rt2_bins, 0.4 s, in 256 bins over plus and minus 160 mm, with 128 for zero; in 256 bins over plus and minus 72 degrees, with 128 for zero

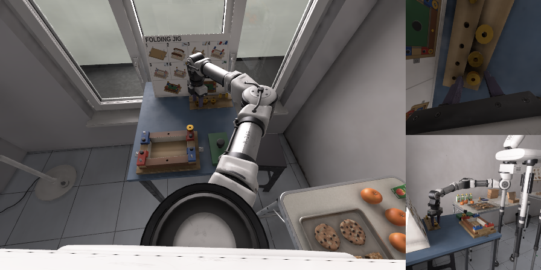R 875 44 31, 1 0 -100, -80 -60 -1, 47. Base. Head 1 55. Camera 242 2 620, 58 1 -82, 2 -100 0

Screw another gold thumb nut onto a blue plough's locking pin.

0 128 128 128 128 128 128 216 128 128 128 128 128
